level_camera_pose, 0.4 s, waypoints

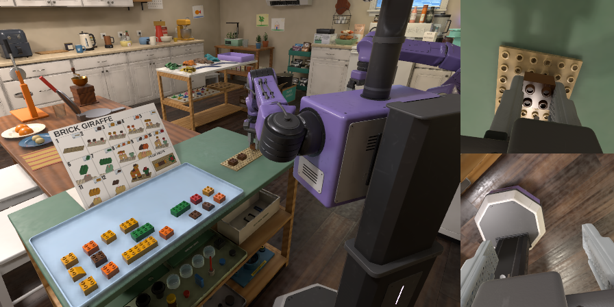R 502 327 1049, 0 100 0, 94 0 33, 94. L 107 576 1191, 0 100 0, 76 0 -65, 30. Base. Camera 618, -1 46 89, 100 2 0
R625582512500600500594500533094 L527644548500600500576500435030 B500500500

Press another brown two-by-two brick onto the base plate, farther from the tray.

L527647548500600500576500435021
